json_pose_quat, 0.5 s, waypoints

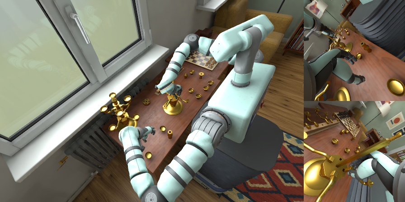R 368 11 159, -8 -3 -100, -11 -99 4, 7, tips 13 28 104, 19 48 106, 6 48 105. L 342 334 122, -1 0 -100, 1 100 0, 48, tips 12 -9 104, 20 -70 105, 6 -69 105. Base. Camera 37 536 909, 46 -41 -79, -76 -64 -11
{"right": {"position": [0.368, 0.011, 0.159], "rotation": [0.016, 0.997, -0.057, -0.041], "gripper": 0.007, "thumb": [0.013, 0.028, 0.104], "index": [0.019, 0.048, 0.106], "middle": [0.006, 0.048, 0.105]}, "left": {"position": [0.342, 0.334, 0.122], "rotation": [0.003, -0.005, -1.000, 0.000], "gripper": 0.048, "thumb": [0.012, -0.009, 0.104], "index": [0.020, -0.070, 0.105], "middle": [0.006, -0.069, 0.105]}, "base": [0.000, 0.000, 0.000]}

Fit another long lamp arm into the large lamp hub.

{"right": {"position": [0.369, 0.010, 0.155], "rotation": [0.020, 0.998, -0.036, -0.042], "gripper": 0.000, "thumb": [0.015, 0.048, 0.096], "index": [0.018, 0.036, 0.101], "middle": [0.005, 0.037, 0.099]}, "left": {"position": [0.342, 0.335, 0.122], "index": [0.020, -0.069, 0.105]}}
